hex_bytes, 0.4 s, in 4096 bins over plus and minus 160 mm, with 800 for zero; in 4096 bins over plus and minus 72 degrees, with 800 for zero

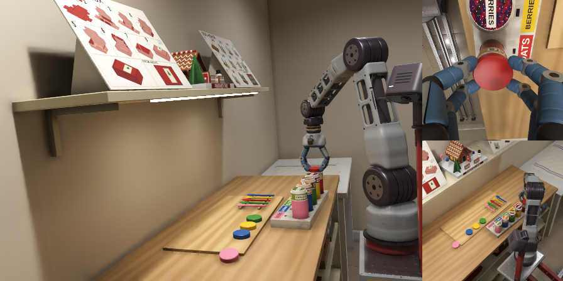R 412 328 1583, -1 100 1, -91 -1 42, 38, tips 19 -26 146, 18 28 146, -18 27 146, -18 -26 146. Base. Camera 467, -1 11 99, 100 9 0

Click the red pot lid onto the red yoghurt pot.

7FC7FF8EB800800800D208088607BD7F378A7A17F37887A27F38767A2800800800
